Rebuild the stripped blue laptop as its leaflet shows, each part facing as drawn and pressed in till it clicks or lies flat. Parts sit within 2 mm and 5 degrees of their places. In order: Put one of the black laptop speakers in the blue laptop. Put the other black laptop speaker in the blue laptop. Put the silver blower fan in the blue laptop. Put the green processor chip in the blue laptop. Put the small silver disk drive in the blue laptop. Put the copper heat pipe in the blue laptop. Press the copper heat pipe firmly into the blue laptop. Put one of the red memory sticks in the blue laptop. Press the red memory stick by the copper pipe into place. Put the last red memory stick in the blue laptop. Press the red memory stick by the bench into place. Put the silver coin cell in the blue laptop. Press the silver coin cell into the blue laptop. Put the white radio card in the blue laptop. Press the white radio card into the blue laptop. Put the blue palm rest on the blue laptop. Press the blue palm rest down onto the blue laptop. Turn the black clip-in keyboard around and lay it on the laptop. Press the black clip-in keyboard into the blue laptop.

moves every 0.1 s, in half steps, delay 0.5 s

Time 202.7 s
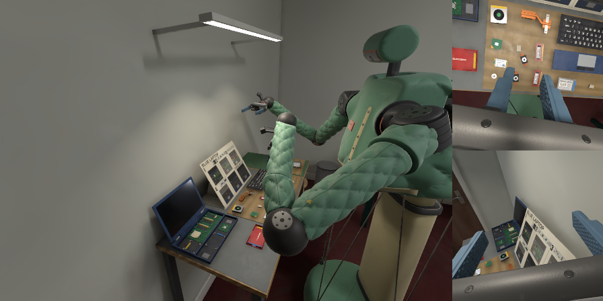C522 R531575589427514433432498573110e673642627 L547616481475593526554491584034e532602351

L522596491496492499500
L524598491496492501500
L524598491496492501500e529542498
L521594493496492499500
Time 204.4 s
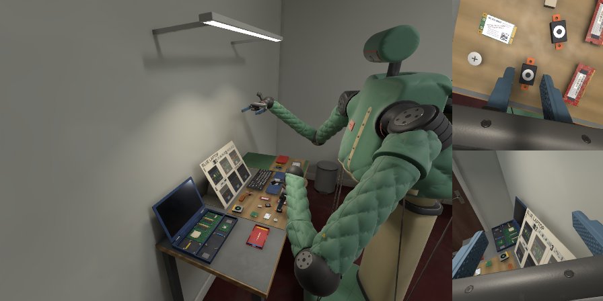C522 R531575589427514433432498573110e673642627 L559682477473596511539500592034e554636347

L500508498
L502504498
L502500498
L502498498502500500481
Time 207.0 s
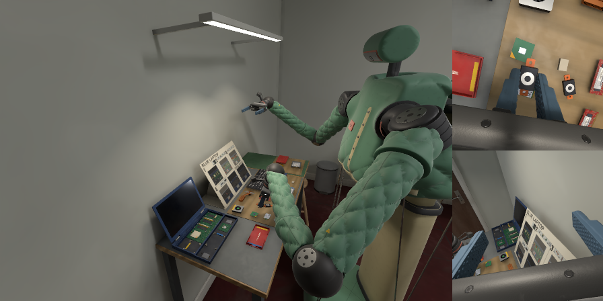C522 R531575589427514433432498573110e673642627 L530673471472595515542498591021e549622338

L410520480498502500500
L430530483498502500500
L463538490
L489540494
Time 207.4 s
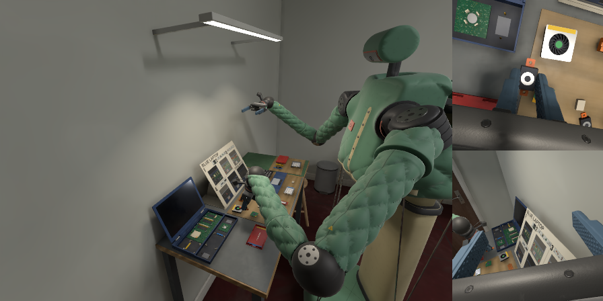C522 R531575589427514433432498573110e673642627 L508674467473595515545498589021e547616334

L502524498
L502506498
hold
hold
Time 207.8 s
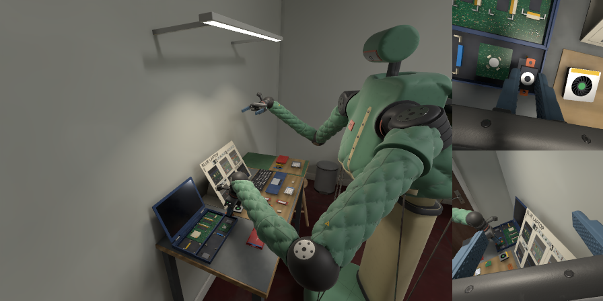C522 R531575589427514433432498573110e673642627 L490679463475596514547500588021e545613336

L504512499
L504522499
L504520499
L502514498
L502512498
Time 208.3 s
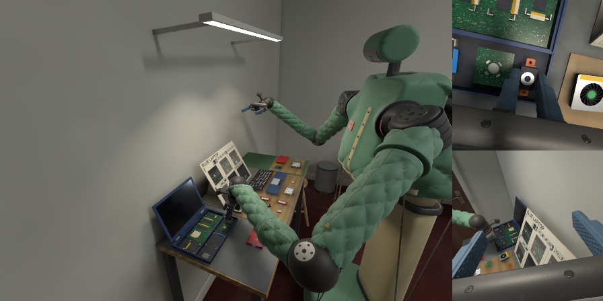C522 R531575589427514433432498573110e673642627 L490684463474596514547500588021e546615337

L502510498
L500506498
hold
hold
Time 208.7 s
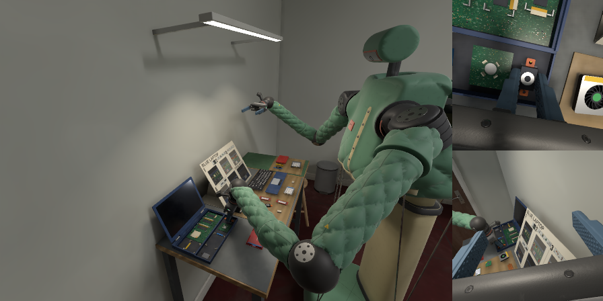C522 R531575589427514433432498573110e673642627 L490688463474596514547500588021e546617337

L501502496498500500500
hold
hold
L501500496500500500510
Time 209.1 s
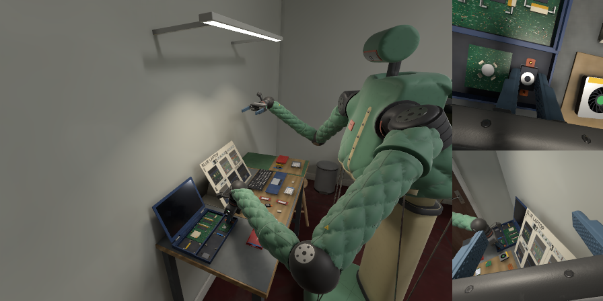C522 R531575589427514433432498573110e673642627 L490690463474596514547500588021e547618338

L501498496500500500506
hold
L500496498
hold
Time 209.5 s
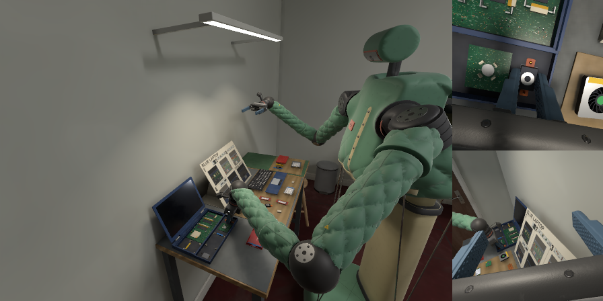C522 R531575589427514433432498573110e673642627 L490690463474596514547500588021e547618338

hold
hold
hold
hold
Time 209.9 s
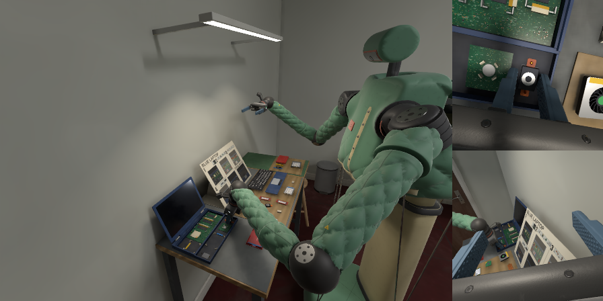C522 R531575589427514433432498573110e673642627 L490690463474596514547500588027e547618338

L502472498
L506446499500500500507e486478500
L519428507502496500500e486476500
L542428519504492499500e489486504
L568448533508486499500
L589474540510482500500
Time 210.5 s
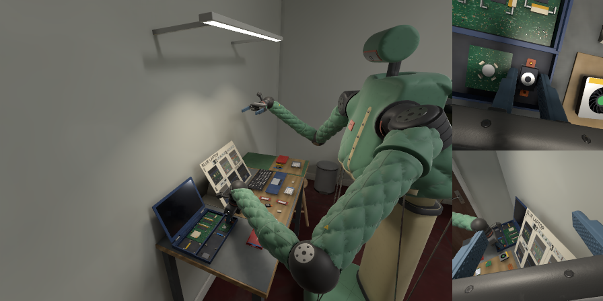C522 R531575589427514433432498573110e673642627 L490690463474596514547500588027e547618338

L600488546510478500500
L598492545506478499500
L600498548502478498500
L598500547500478498500e497544560
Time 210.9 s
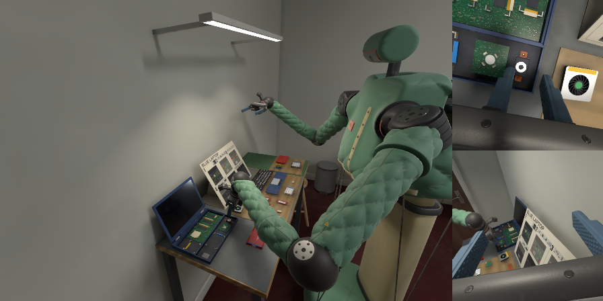C522 R531575589427514433432498573110e673642627 L494677465474595514544499590034e545614336

L598504545496476499500e493544574
L595506543490476500500
L591510540490478500500e495544588
L581514537492480501500e481516582
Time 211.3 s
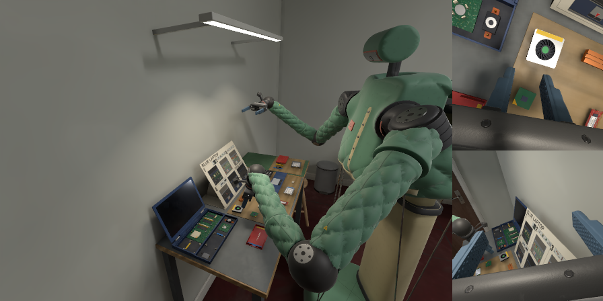C522 R531575589427514433432498573110e673642627 L514673475472594516530493595034e547621341

L555530523494488501500e481502556
L523536510496494499500
L508526499
hold
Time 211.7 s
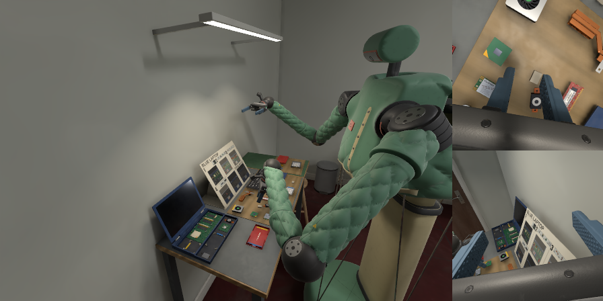C522 R531575589427514433432498573110e673642627 L534674485470595508513495599034e546631355

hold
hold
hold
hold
